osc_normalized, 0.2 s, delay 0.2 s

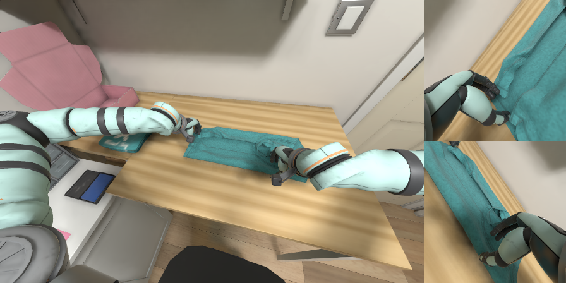R 449 -91 38, 3 0 -100, 96 27 3, 35, tips 13 15 104, 18 63 105, 3 64 106. L 523 212 30, 5 -1 -100, -99 15 -5, 36, tips 13 -15 104, 18 -63 105, 3 -63 106. Base. Camera 178 24 442, 62 21 -76, 26 -96 -5

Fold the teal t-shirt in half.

[-0.015, -0.032, 0.085, -0.005, 0.011, 0.099, 0.12, 0.000, 0.000, 0.000, 0.000, 0.000, 0.000, 0.000, 0.000, 0.000, -0.023, -0.011, 0.092, 0.006, 0.028, -0.074, 0.11, 0.000, 0.000, 0.000, 0.000, 0.000, 0.000, 0.000, 0.000, 0.000, 0.000, 0.000, 0.000]
